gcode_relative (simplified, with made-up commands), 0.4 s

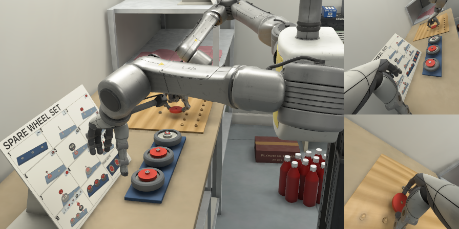R 508 -282 42, -2 0 -100, 95 -30 -2, 33, tips 14 17 125, 16 84 125, 7 48 72, -11 45 64. L 501 443 231, 0 0 -100, -71 70 0, 104, tips 9 10 133, 25 -112 135, 6 -113 135, -11 -113 131. Base. Camera 186 1227 708, 20 -89 -41, -98 -20 -4

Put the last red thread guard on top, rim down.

T1 G91 G1 X-5.2 Y76.9 Z2.3 A0.1 B0.2 C5.5 S18.4
